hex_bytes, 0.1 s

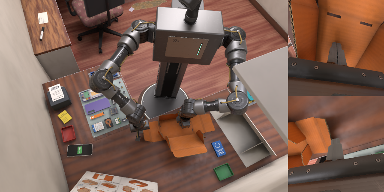R 23 1294 422, 12 99 2, -98 12 -18, 0. L 285 1340 487, 1 100 -1, 18 -1 -98, 0. Base. Camera 1352, 3 89 46, 100 -3 0

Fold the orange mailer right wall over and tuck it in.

7FD77C81691F801802FFF800800800800800800F45800800800
